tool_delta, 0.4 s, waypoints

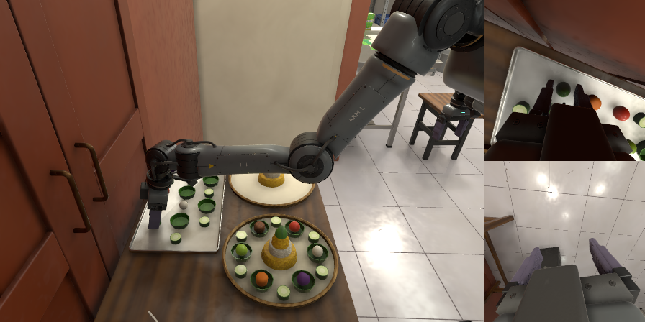R 817 611 1112, 0 100 0, 97 0 24, 94. L -248 634 662, -24 97 -5, -19 0 98, 42. Base. Camera 1462, 0 55 83, 100 0 0

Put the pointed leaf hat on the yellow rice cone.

R500500500 L500500499499500499483 B500500500
